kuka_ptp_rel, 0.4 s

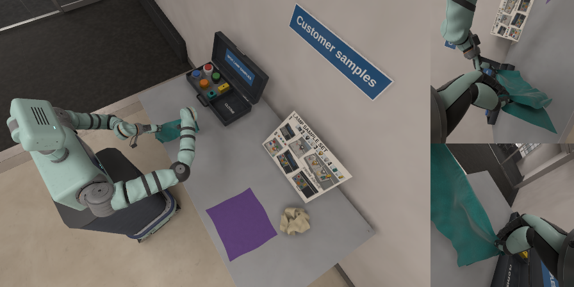R joints 76 34 -62 72 100 -63 -13, 596 -23 172, 21 -6 -98, 26 96 0, 0, tips 14 37 102, 18 48 105, 4 47 105. L joints 37 15 -49 130 39 -133 76, 404 26 179, 36 21 -91, -87 44 -24, 0, tips 13 -37 102, 18 -47 105, 4 -46 104. Torso joints 295. Base. Camera 287 -636 1207, 27 34 -90, 76 -65 -2

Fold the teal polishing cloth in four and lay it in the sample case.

R: PTP_REL {A1 -5.14, A2 7.17, A3 2.88, A4 4.60, A5 4.10, A6 -0.42, A7 -9.92}
L: PTP_REL {A1 2.49, A2 -12.53, A3 -5.36, A4 -11.58, A5 -6.31, A6 -4.82, A7 6.51}
